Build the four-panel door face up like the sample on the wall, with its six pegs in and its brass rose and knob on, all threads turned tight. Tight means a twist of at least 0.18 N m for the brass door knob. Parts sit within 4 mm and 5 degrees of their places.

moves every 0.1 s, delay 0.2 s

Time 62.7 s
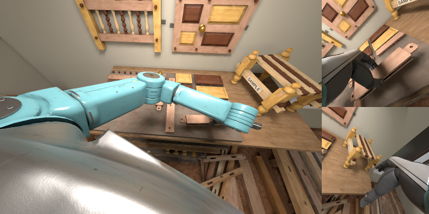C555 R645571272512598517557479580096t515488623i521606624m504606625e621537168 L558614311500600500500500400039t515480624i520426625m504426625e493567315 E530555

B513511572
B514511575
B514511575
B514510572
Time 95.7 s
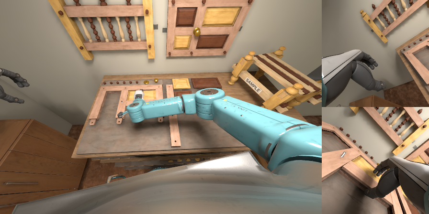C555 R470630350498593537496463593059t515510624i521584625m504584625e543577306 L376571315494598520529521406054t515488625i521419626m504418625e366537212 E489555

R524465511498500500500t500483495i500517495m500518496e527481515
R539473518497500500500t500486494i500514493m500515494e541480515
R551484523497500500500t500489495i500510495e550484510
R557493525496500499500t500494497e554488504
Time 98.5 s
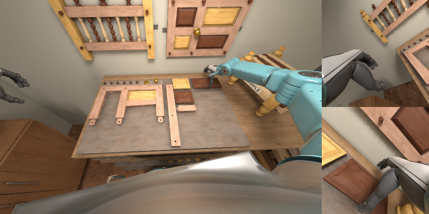C555 R583628398500599512496488599096t515479618i521615619m504616620e602557303 L376571315494598520529521406054t515488625i521419626m504418625e366537212 E489555

R501518500
R500511500
hold
hold
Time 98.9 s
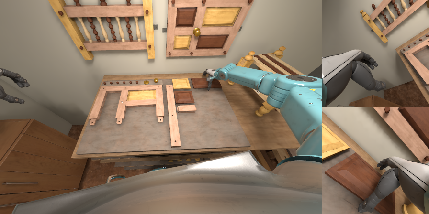C555 R583635398499599512496488599096t515478618i521615619m504616620e599561304 L376571315494598520529521406054t515488625i521419626m504418625e366537212 E489555

R500503500500500500500
hold
hold
Ri500494504m500491505
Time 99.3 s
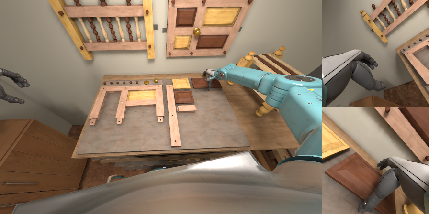C555 R583635398499599512497488599096t515479618i521615619m504616620e598561304 L376571315494598520529521406054t515488625i521419626m504418625e366537212 E489555

Ri500484505m500485503
Ri501484505m499483503
Ri501483504m499484502
Ri501483502m499488502
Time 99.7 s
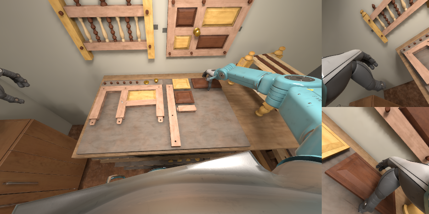C555 R583635398499599511497488599096t515479618i521605623m504605623e598561304 L376571315494598520529521406054t515488625i521419626m504418625e366537212 E489555

R501502500i500483501m500488502
Ri500483500m500488501
Ri499483500m500488501
Ri499483499m501487500
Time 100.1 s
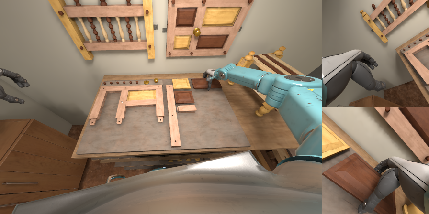C555 R583635398499599512496488599096t515477617i523590625m503590626e598561304 L376571315494598520529521406054t515488625i521419626m504418625e366537212 E489555

hold
Rt498503501
hold
R500501499t497504501m500490499
R500494499
R500483500
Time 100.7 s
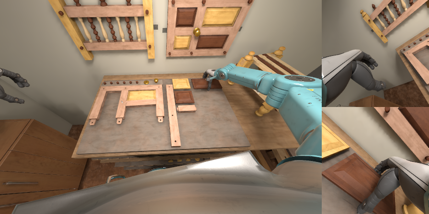C555 R583635399500599512496488599096t517476617i522587626m504587627e598561304 L376571315494598520529521406054t515488625i521419626m504418625e366537212 E489555

R498468500
R494458495e518477495
R482459486e520477492
R470467476
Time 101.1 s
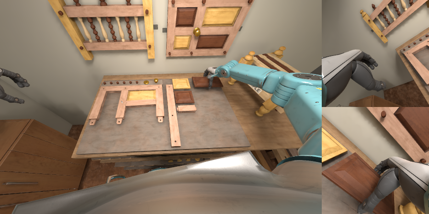C555 R583629398500599512496488599096t516476617i522587626m504587627e602558303 L376571315494598520529521406054t515488625i521419626m504418625e366537212 E489555

R460480470
R456489467
R454497465
R454498466
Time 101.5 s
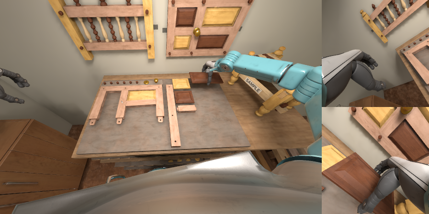C555 R571615389500599513496487599096t516476617i522587626m504587627e609551299 L376571315494598520529521406054t515488625i521419626m504418625e366537212 E489555

R454499466e494503505
R454500465e490503508
R455500465e486506510
R455500465e483508511
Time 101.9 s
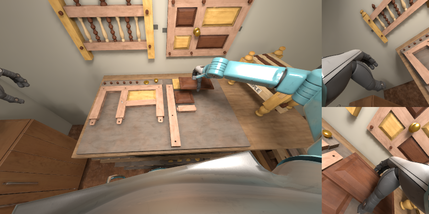C555 R552614375500599513497487599096t516476617i522587626m504587627e609552299 L376571315494598520529521406054t515488625i521419626m504418625e366537212 E489555

R455500465e479509513
R454499466e475510514
R454500466e470512515
R454500465e466512515
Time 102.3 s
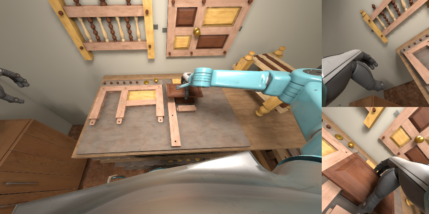C555 R530614358500599513497487599096t516476617i522587626m504587627e599557305 L376571315494598520529521406054t515488625i521419626m504418625e366536212 E489555

R455500465e463512514
R455499466e459512512
R455499466e455513510
R454500465e452513507
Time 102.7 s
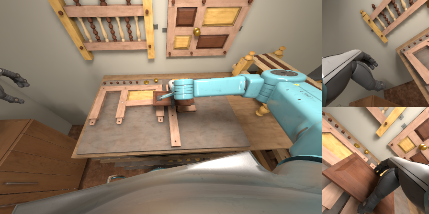C555 R513614345500599512496488599096t516476617i522587626m504587627e587561310 L376571315494598520529521406054t515488625i521419626m504418625e366537212 E489555

R454501465e450513504
R455501466e449512500
R456505466e449513495
R458511468e452514491
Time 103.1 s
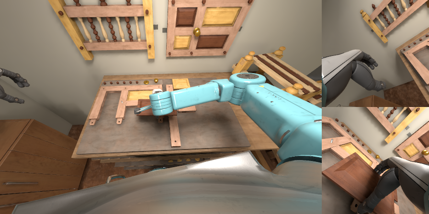C555 R493614330500599512497488599096t516476617i522587626m504587627e567566313 L376571315494598520529521406054t515488625i521419626m504418625e366537212 E489555

R467520474e463515488
R477527481e475515487
R487525490e487512490
R495520496e496509494
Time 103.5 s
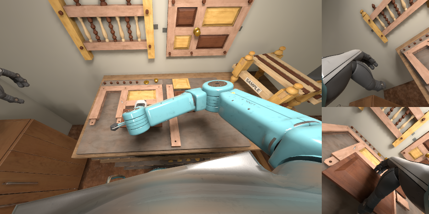C555 R477619317500599512496488599096t516476617i522587626m504587627e547572309 L376571315494598520529521406054t515488625i521419626m504418625e366536212 E489555

R499511499
hold
hold
hold
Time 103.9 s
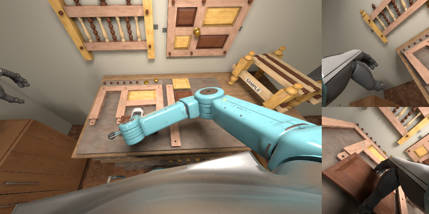C555 R473628314500599512496488599096t516476617i522587626m504587627e543576306 L376571315494598520529521406054t515488625i521419626m504418625e366537212 E489555

R499506501499499500500
R498513501498498499500
R499517500
R500515500
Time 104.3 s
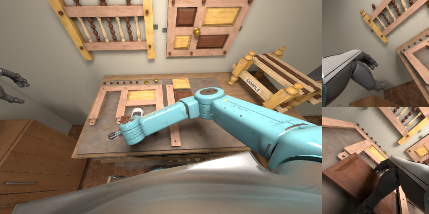C555 R473629315500599512496488599096t516476617i522587626m504587627e543577306 L376571315494598520529521406054t515488625i521419626m504418625e366537212 E489555

R500509499
hold
hold
R500500500
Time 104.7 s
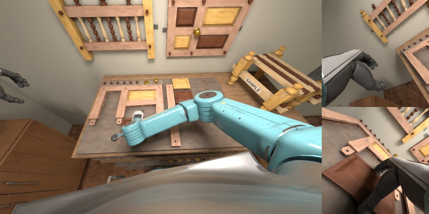C555 R472635315500599511495489599096t516476617i522587626m504587627e543579305 L376571315494598520529521406054t515488625i521419626m504418625e366537212 E489555

R500501500t498503501i499489500m500492500
Rt499501500i500496500m500497500
Rt500499500i500501500m500501500
R500500499500500500500t500498499i500501500m500501500
R500500498501500500500t500498499i500501500m500501500
R500496498505500501500t500498498i500502500m500502500
R499492498509500501500t500495496i500507500m500507499
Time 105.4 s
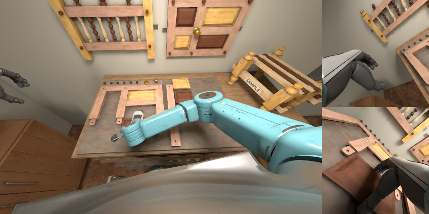C555 R472635314500599511495489599096t517474616i522590625m503590627e543579304 L376571315494598520529521406054t515488625i521419626m504418625e366537212 E489555

R499490500512501501500t497491491i499518498m501519498e492497500
R499491503512501502500t499492492i499527491m501527491e492496500
R499495508508500501500i499523489m501520492
R499498514503500500500t500498497m500512492
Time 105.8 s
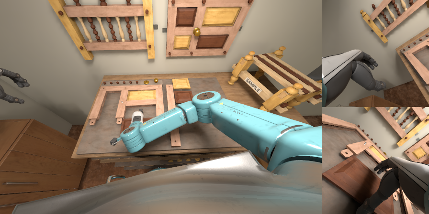C555 R472631314499597525496475597096t515467610i522603625m504602626e541579304 L376571315494598520529521406054t515488625i521419626m504418625e366536212 E489555

R499500520t500499499i500508494m500507495
R499500525i500502497
R499500532t500501501
R498500536i500499500e504490508
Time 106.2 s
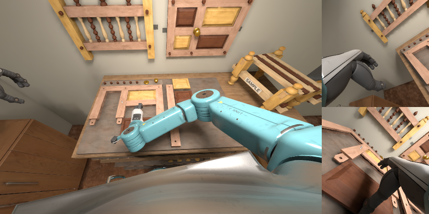C555 R471631320498596529496471596096t515463605i521621615m504619617e541578305 L376571315494598520529521406054t515488625i521419626m504418625e366537212 E489555

R498500533e502490507
R499500525
R499500517
R499500512
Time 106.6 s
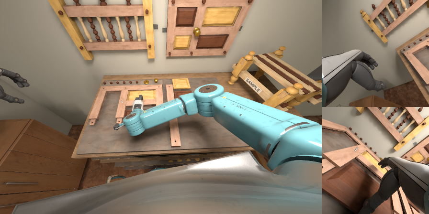C555 R471630333499596529496471596096t515463606i521621614m504622616e543574308 L376571315494598520529521406054t515488625i521419626m504418625e366537212 E489555

hold
R500500502
hold
hold
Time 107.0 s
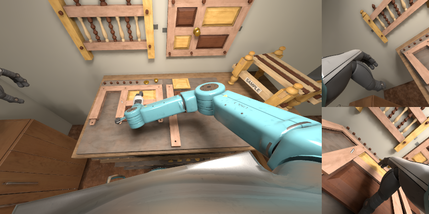C555 R470630339498596529496471596096t515463606i521621614m504622616e543573308 L376571315494598520529521406054t515488625i521419626m504418625e366537212 E489555

Rt499501501
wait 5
Rt501500500
hold
hold
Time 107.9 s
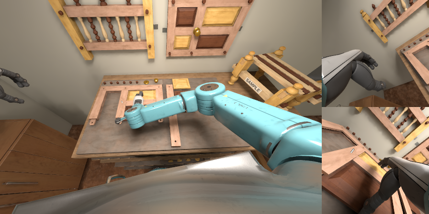C555 R470630339498596529496471596096t515464607i521621614m504622616e543573308 L376571315494598520529521406054t515488625i521419626m504418625e366537212 E489555

hold
Rt500501501
Rt500502502
Rt500503503
hold
Rt500503503
hold
Rt500503502
hold
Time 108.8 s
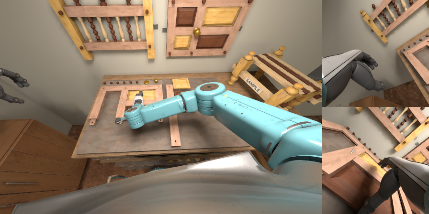C555 R470630339498596529496471596096t515466609i521621614m504622616e543573308 L376571315494598520529521406054t515488625i521419626m504418625e366537212 E489555

hold
Rt499501501
hold
hold
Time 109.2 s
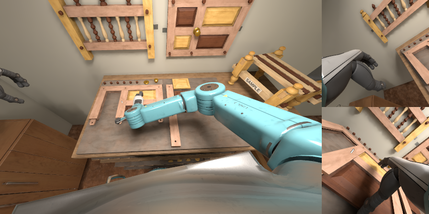C555 R470630339498596529496471596096t515468611i521621614m504622616e543573308 L376571315494598520529521406054t515488625i521419626m504418625e366537212 E489555

Rt500500499
Rt500499499
Rt500503502i500496502m500497502
R500499498t500509507i500495504m500495504
R500496497t500510507
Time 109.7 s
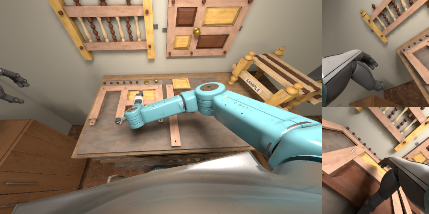C555 R471630339498596529496471596096t515469611i521621615m504621616e543573308 L376571315494598520529521406054t515488625i521419626m504418625e366537212 E489555

R500487498t501499501i500496503m500496503
R504476501t501501499i500498500m500499499
R516467506499500500500t500503501i500496502m500497501e518481513
R530465512497500500500t500506502i500496501e532478515
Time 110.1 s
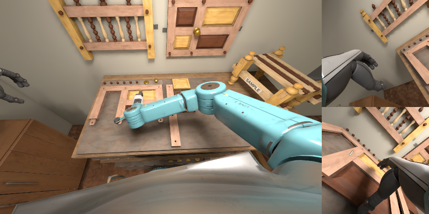C555 R471627338498596529496471596096t515474616i521616619m504616620e543572309 L376571315494598520529521406054t515488625i521419626m504418625e366537212 E489555

R545474519496500500500t500498498i500501500m500500501e547480513
R556486523496500499500t500499499i500502499e557483507
R561495525496500499500t500503502m500501500e561485501
R561498526495500500500t500513505i500494502m500496501e561486495
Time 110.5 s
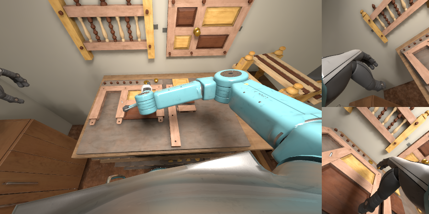C555 R485614344498597525496475597096t516476616i521613619m504615620e557564314 L376571315494598520529521406054t515488625i521419626m504418625e366536212 E489555

R562500525495500500500t500501500i500500501m499500500e560487489
R562500525495500500500t500501500i499500500m500499500e555486485
R560503525496500499500t500496499i500503499m500502500e548486483
R556507524496500499500m500501500e540490482
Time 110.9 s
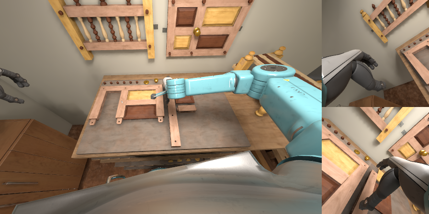C555 R512614354499598519495481598096t515482619i521613620m504614621e583558312 L376571315494598520529521406054t515488625i521419626m504418625e366537212 E489555

R549518520496501500500e530497483
R538526515497501500500e519503487
R523528509e507507493
R509524504
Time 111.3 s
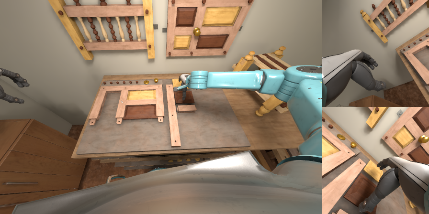C555 R534619364499599513496487599096t515479618i521614619m504615620e600554305 L376571315494598520529521406054t515488625i521419626m504418625e366537212 E489555

R502514501
R500505500500500500500
hold
hold
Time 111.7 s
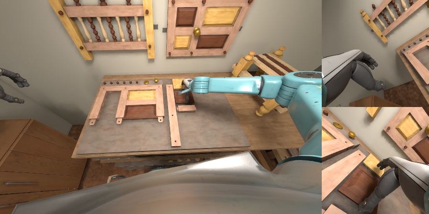C555 R539627365499599512496488599096t515479618i521614619m504615620e602557303 L376571315494598520529521406054t515488625i521419626m504418625e366537212 E489555

Ri500493504m500490505
Rm500488505
Rm500488504
Ri500491503
hold
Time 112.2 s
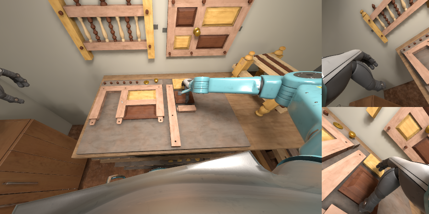C555 R539627365499599512496488599096t516479618i521609622m504606625e602557303 L376571315494598520529521406054t515488625i521419626m504418625e366537212 E489555

hold
Ri500498501
hold
hold
R501508499
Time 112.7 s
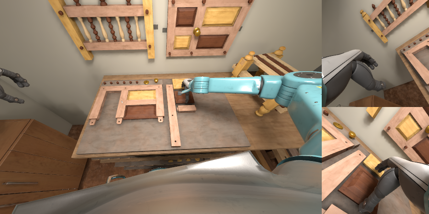C555 R538627365499599512496488599096t515479618i521601625m504602625e602557303 L376571315494598520529521406054t515488625i521419626m504418625e366537212 E489555

R501516498
R501520499
R501518500
R500510500
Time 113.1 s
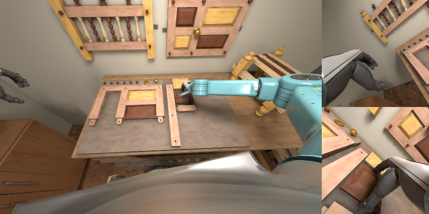C555 R539631365499599512496488599096t515479618i521601625m504602625e601559303 L376571315494598520529521406054t515488625i521419626m504418625e366537212 E489555

R500503499
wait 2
Ri500498500m500493500
Ri500488502m500483500
Ri501483503m500485501
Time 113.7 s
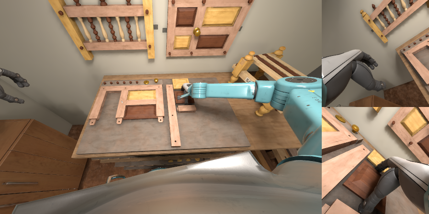C555 R539635365499599512496488599096t515479618i521601625m504602625e600561303 L376571315494598520529521406054t515488625i521419626m504418625e366537212 E489555

Ri501483502m500486501
R500501500i500483500m500486499
Ri500483500m499485498
Ri500483500
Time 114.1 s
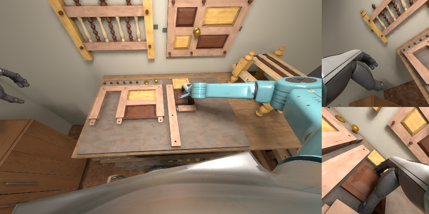C555 R539635365499599512496488599096t516477617i522590628m504590626e600561303 L376571315494598520529521406054t515488625i521419626m504418625e366537212 E489555

Rt498503501i500483500m500488499
hold
Rt497504501
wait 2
R500495499
R500487499
R500475501
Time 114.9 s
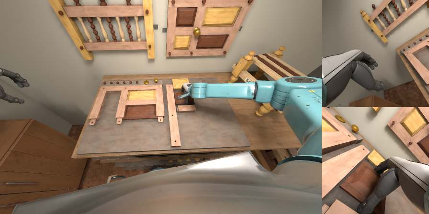C555 R539635365499599512496488599096t517476617i522587628m503587626e601561302 L376571315494598520529521406054t515488625i521419626m504418625e366537212 E489555

R500468501e507483501
R500465501e506481502
R500468500e505484501
R500475500e504488500
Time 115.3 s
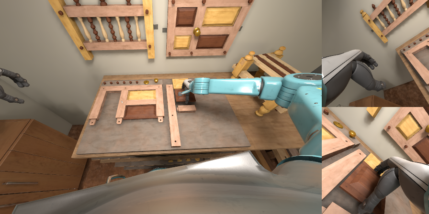C555 R539626365499599512496488599096t516476617i522587628m503587627e602557302 L376571315494598520529521406054t515488625i521419626m504418625e366537212 E489555

R500482500
R500491500
hold
hold
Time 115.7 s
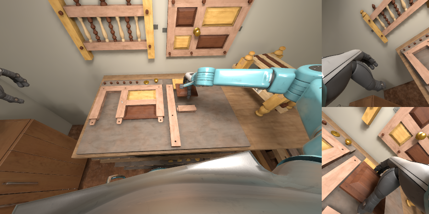C555 R539615365499599512496488599096t516476617i522587628m503587627e604552303 L376571315494598520529521406054t515488625i521419626m504418625e366537212 E489555

B500501501
B500509508
B500524521
B500539535
B501549544
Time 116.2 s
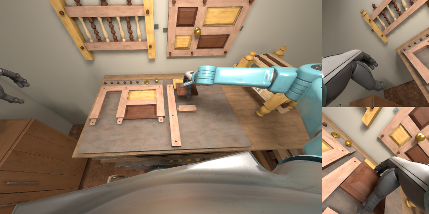C555 R538615365499599512496488599096t516476617i522587628m503587627e600551303 L376571315493598520529521406054t515488625i521419626m504418625e363536210 E489555

B501552546
B500547542
B500536533
B500521520
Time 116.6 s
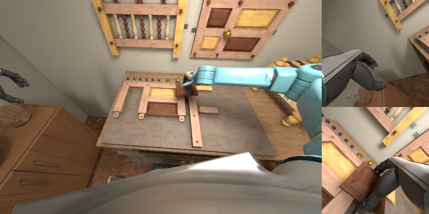C555 R539614365499599512496488599096t516476617i522587628m503587627e605551302 L376571315494598520529521407054t515488625i521419626m504418625e367537212 E489555

R503500500
hold
hold
hold
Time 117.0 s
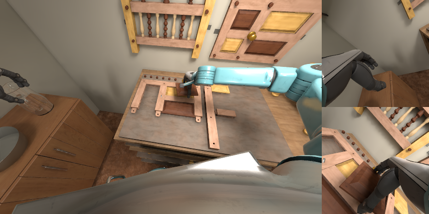C555 R539614365500599512496488599096t517476617i522587628m503587627e605551303 L377572315494598520529521406054t515488625i521419626m504418625e367537212 E489555

hold
hold
hold
R492500495500501500500
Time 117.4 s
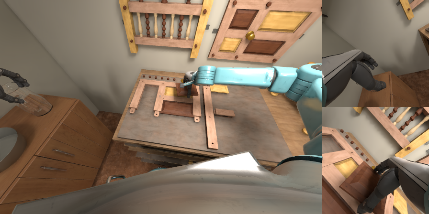C555 R539614365499599512496488599096t516476617i522587628m503587627e605551303 L376571315494598520529521406054t515488625i521419626m504418625e366537212 E489555

R482499489
R470499483500502500500
R462499478500504500500
R455499473500505500500e464509518
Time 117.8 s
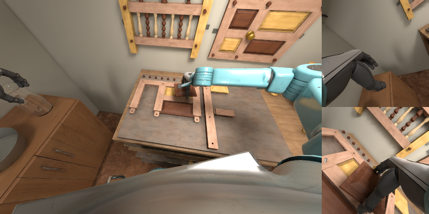C555 R535614362499599512497488599096t516476617i522587628m503587627e603552304 L376571315494598520529521406054t515488625i521419626m504418625e366537212 E489555

R450499470500504500500e457509519
R449499469500504500500e452511517
R449499469499505500500e448513513
R449499470500505500500e445512509
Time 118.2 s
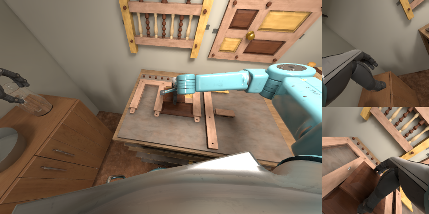C555 R517614352500599512503488599096t516476617i522587628m503587627e588556311 L376571315494598520529521406054t515488625i521419626m504418625e366537212 E489555

R449500469500504500500e443512505
R450504469500504500500e442513499
R452509471500504500500e444514494
R461519477500503500500e454516490
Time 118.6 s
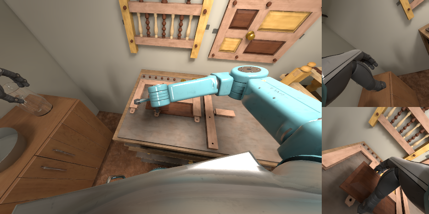C555 R495614338501599512510488599096t516476617i522587628m503587627e565562315 L376571315494598520529521406054t515488625i521419626m504418625e366537212 E489555

R471527482499503500500e466518487
R484526490e481515489
R494521496e493510493
R499512499
